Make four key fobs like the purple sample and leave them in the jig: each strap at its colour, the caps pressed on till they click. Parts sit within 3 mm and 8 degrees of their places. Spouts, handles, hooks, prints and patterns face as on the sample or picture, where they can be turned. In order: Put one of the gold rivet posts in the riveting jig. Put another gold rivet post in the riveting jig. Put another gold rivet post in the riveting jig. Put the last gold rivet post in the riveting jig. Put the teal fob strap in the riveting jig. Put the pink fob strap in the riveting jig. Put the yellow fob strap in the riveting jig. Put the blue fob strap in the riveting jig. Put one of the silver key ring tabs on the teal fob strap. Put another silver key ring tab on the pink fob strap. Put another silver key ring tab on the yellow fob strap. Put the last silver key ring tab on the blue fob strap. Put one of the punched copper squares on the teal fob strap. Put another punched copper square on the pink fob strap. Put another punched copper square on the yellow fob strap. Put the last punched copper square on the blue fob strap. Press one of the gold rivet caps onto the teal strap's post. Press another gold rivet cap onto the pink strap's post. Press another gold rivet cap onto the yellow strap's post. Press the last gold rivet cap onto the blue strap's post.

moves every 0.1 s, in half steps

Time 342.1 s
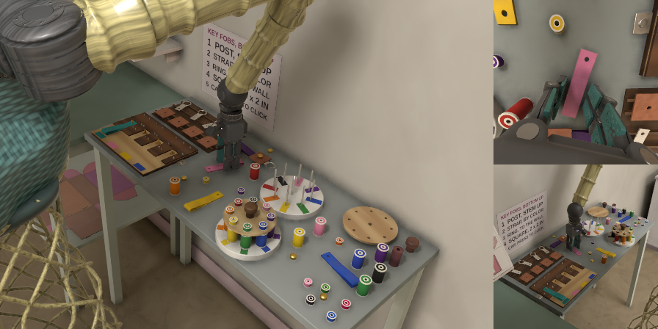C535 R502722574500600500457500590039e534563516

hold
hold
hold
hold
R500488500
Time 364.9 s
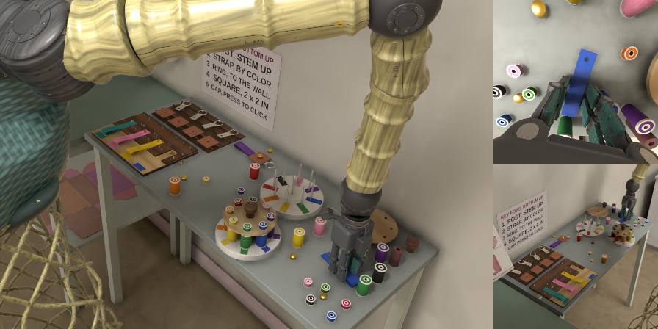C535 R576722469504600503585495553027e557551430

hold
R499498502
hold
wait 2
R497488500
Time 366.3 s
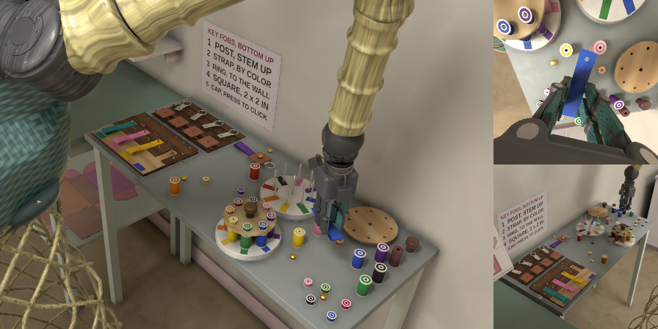C535 R561694481505600502596494528026e547525438

R404462578500528500500
R401476579499528502500
R402486577499526502500e480486575
R402492577502524501500e492502551
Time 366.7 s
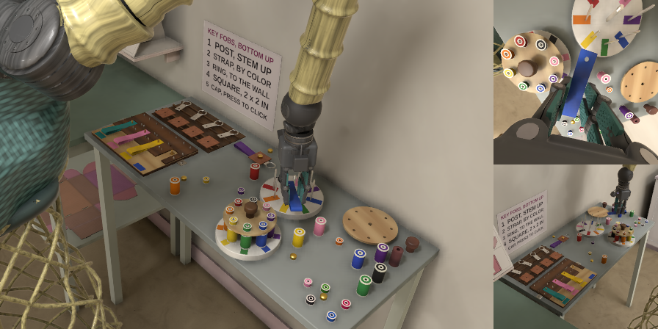C535 R542689496506600500599494511026e540517460

R401496579502524501500e499514542
R400498580500524500500
R398500579500522500500
R400500580502522501500
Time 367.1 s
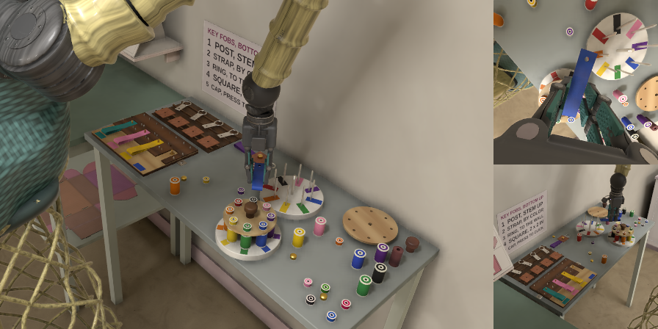C535 R521688513506600499600494494026e540520472

R400500580502522501500
R401500579502522501500
R401500579502524501500
R401500581502524501500
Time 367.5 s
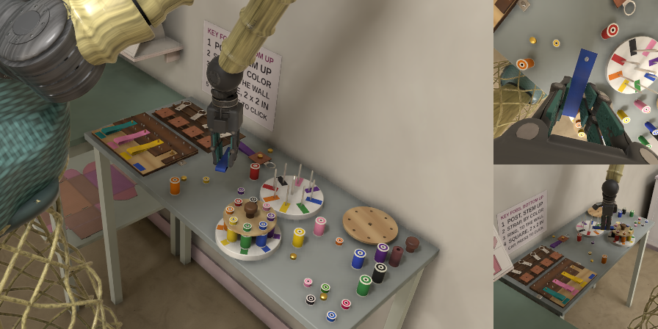C535 R497688532506600498597494474026e536526489

R401500581502522501500
R401502581502522501500
R402506577500524500500
R402512580500526500500
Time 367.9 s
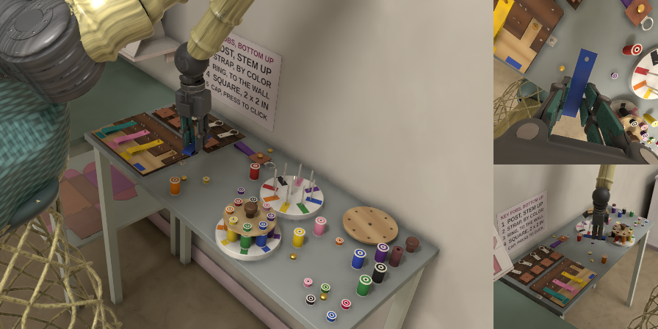C535 R476689549506600497591494458026e527531509

R402518580502526501500
R405528577502526501500e443542589
R410540573502528501500e441550588
R420556566502528501500
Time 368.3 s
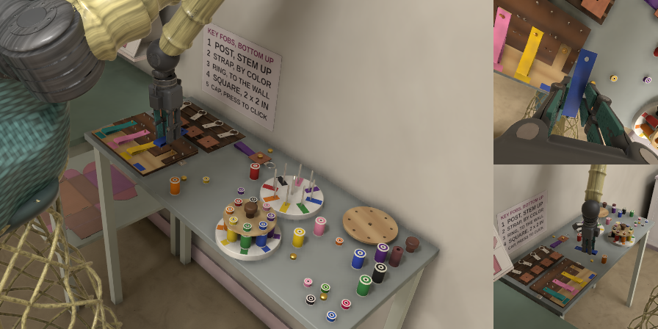C535 R456696565504600496580494440026e515540529

R433570555502528501500
R457574535503524500500
R476568520503518500500
R493550507502510501500
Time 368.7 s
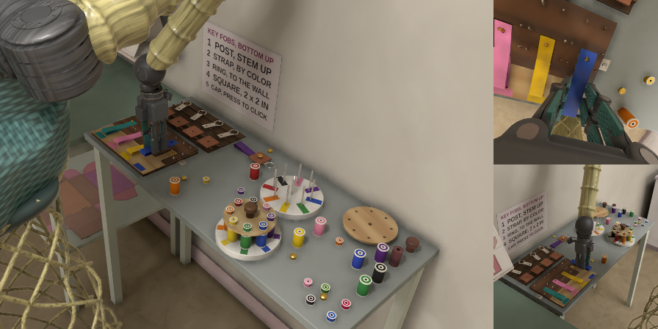C535 R447711572504600496570494428026e507555541

R499530502
R501514498
hold
hold
hold
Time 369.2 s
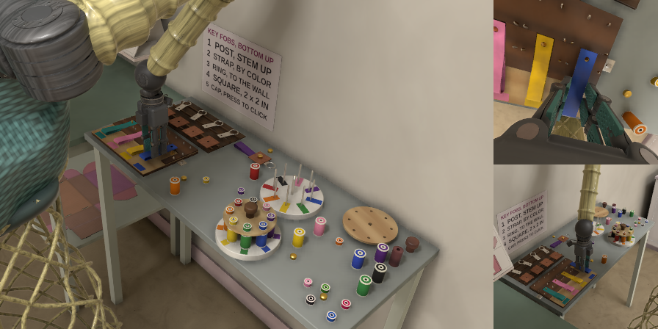C535 R447714572503600496569495428026e507558542

hold
hold
R502500501
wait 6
R501502498
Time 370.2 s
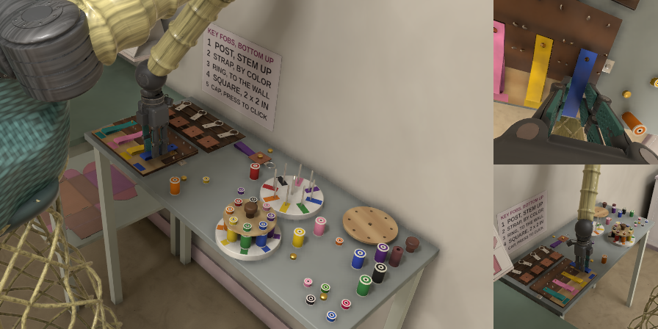C535 R447714572503600496569495428026e507558542

R500504497
R500506497
R501508498
R500510500
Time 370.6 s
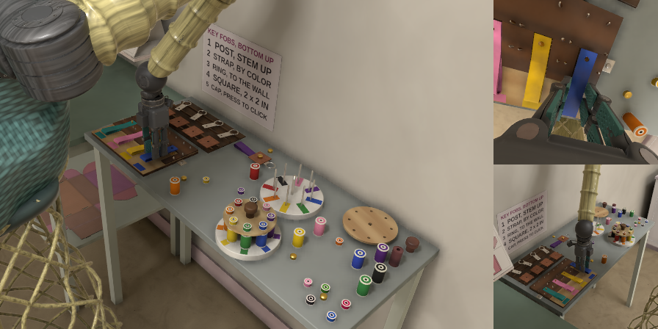C535 R447715572503600496569495428026e507559542

R500510500
R500510500
R500510500
R500508500
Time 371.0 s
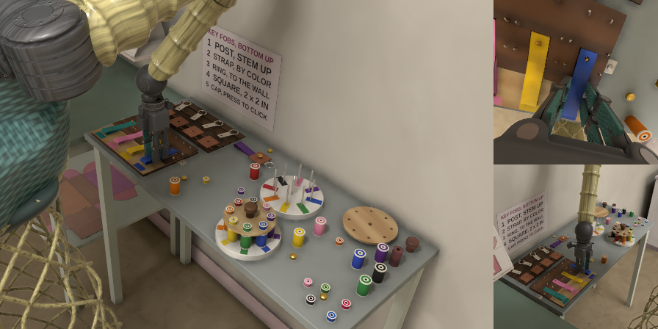C535 R447718572503600496569495428026e507561543

R500506500
hold
R498502499
hold
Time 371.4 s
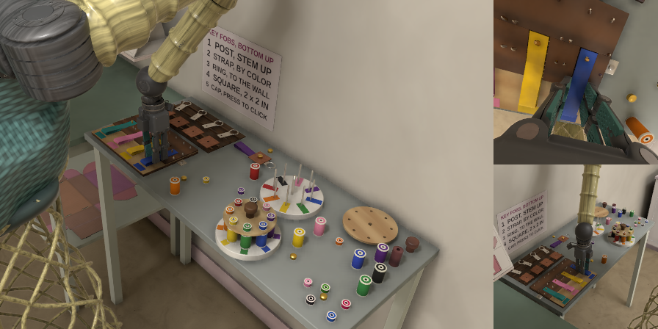C535 R447719572503600496569495428026e507562543

hold
hold
R500498500500500500507
hold
hold
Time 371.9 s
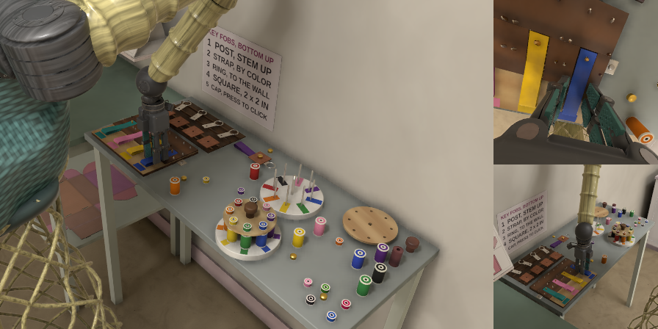C535 R448719572503600496569495428033e507562543

hold
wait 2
R500492500
R500480503
R507462507502502497500
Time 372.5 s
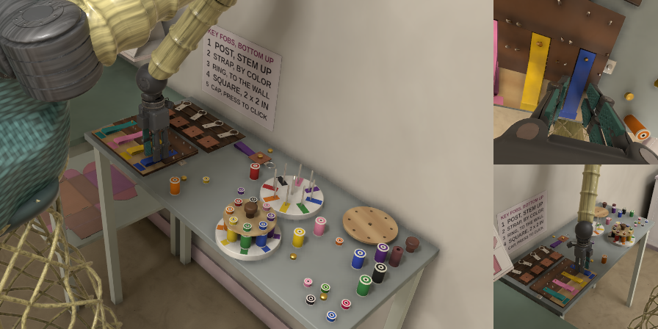C535 R448716572503600496569495428033e507561543

R518450516506504495497
R541450535509506491500
R566458553511508491500
R584470568513508489500
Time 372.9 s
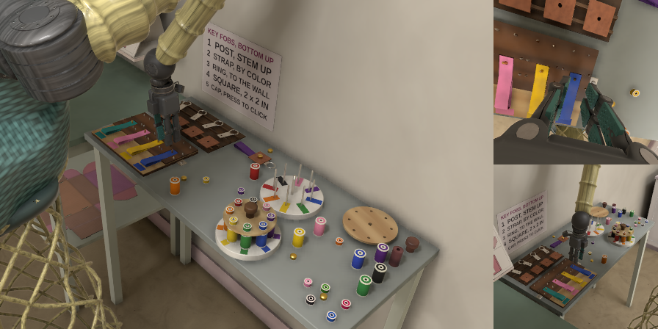C535 R458706581509599504565496424030e509551539

R592482574513508489500
R592490577510506490500e510494490
R592496577510506490500e506500495
R592500577511506488500
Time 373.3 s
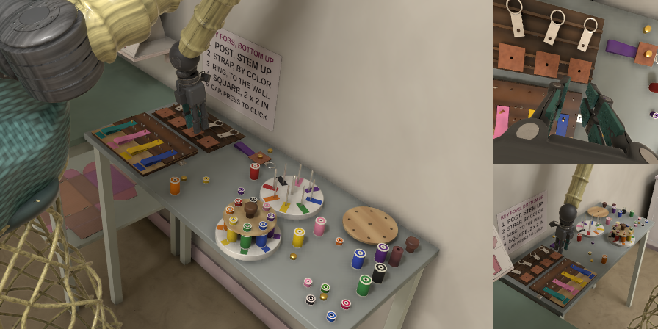C535 R478704597517598510561498421030e511550536

R594502575511506488500
R590506573513506489500
R582512567513506489500
R566518555510506490500
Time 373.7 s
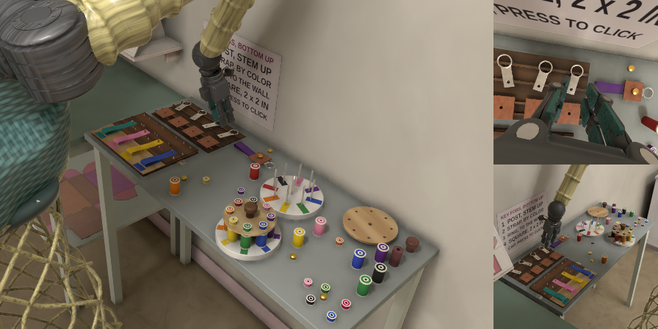C535 R497706612525595517557499418030e513554536

R547520541507504490500
R525520523505502494500
R510518510
R502512501
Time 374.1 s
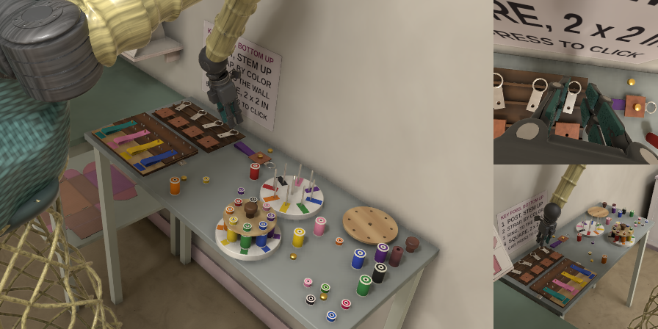C535 R502710617528594518556500417030e513559538

hold
hold
hold
hold
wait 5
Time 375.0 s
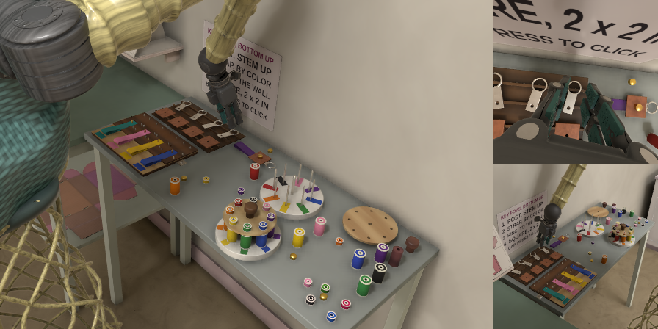C535 R502710617528594519556500417030e513560538

R499508502
R498518503
R499530502
R500536503
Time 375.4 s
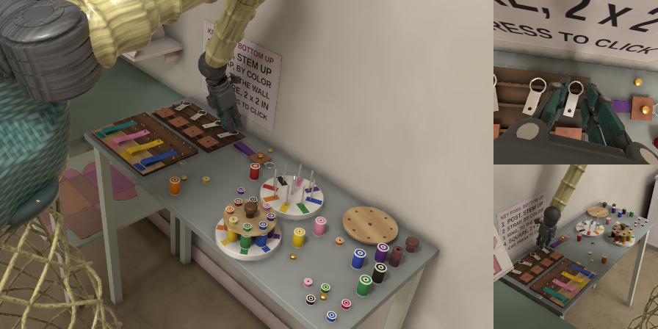C535 R502715617528594519556500417030e512563539

R499530502
R498520499
Re494502505
R500502500
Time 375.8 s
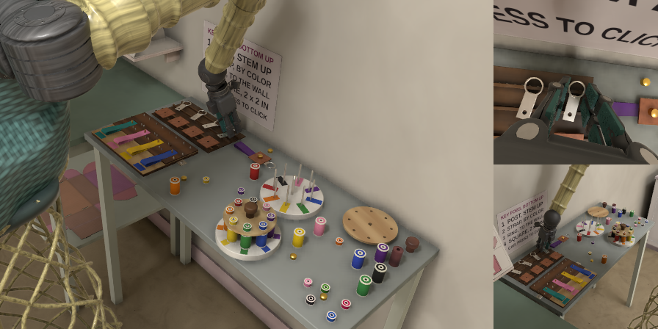C535 R502718617528594519556500417030e511567541

hold
R500500500500502500488
hold
hold
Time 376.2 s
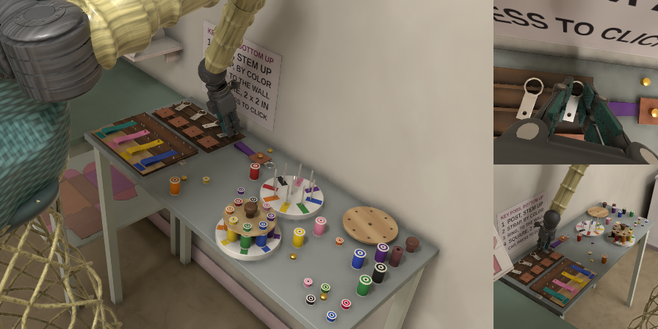C535 R502719617529594518555500416020e511567541

hold
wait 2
R500490500
R497478500
R483464503500498500500
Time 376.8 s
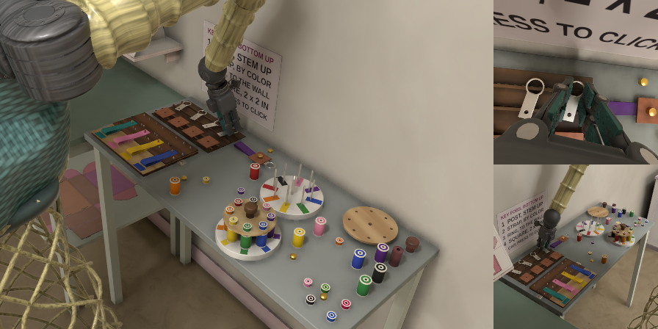C535 R502716617529594519555500416020e511565540

R462456505500496500500
R429460510500494500500
R401472514500492500500
R384484517500492500500
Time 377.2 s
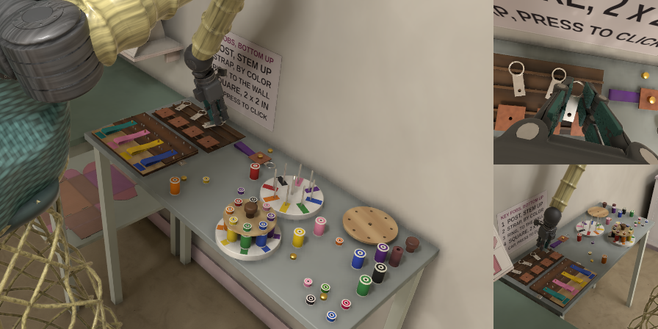C535 R488709619528594520559500419020e506559543

R378490518500492500500e435494542
R375494518500492500500e429496543
R374498517500494500500
R374500517500494500500
